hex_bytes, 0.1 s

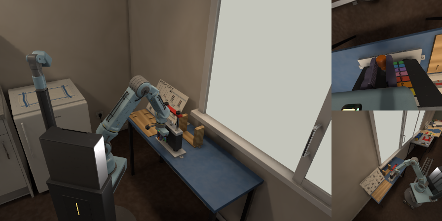R -17 994 1337, -10 99 -6, -54 0 84, 20. Base. Camera 1108, 2 50 86, 100 -3 0

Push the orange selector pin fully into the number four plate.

7F57FF800800800800D67800800800
